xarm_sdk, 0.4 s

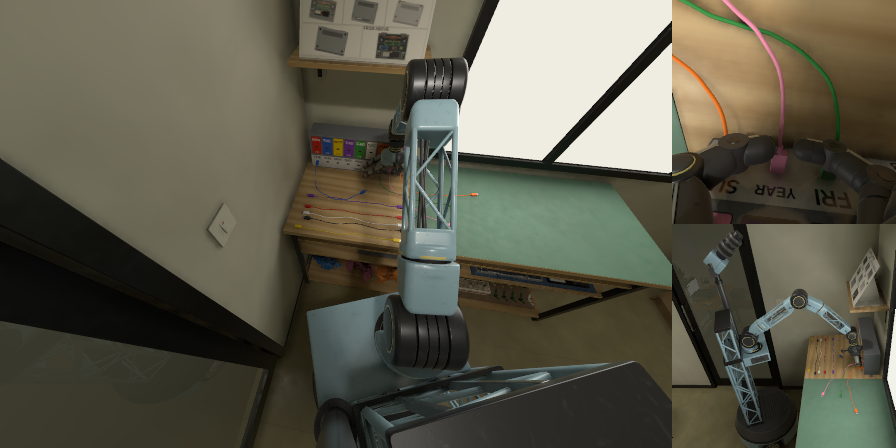R 824 -267 820, 13 -8 -99, 30 95 -4, 16, tips 0 -20 157, 30 125 157, 0 19 159, -30 125 156. Base. Camera 11 188 1626, 56 -12 -82, -21 -98 0
arm.set_servo_cartesian([824.3, -267.3, 820.0, -177.7, 8.6, 162.6])
arm.set_gripper_position(89)
arm.move_thumb(0.0, -20.4, 157.1)
arm.move_index(30.3, 124.6, 156.9)
arm.move_middle(0.0, 18.8, 159.5)
arm.move_ring(-30.3, 125.2, 156.3)
base.move(0.0, 0.0, 0.0)

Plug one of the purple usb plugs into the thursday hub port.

arm.set_servo_cartesian([815.6, -263.6, 833.1, -177.7, 8.6, 162.4])
arm.set_gripper_position(80)
arm.move_thumb(0.0, -20.3, 157.5)
arm.move_index(30.3, 124.5, 157.0)
arm.move_middle(0.0, 17.7, 159.9)
arm.move_ring(-30.3, 124.2, 156.6)
base.move(-0.1, 0.0, 0.0)
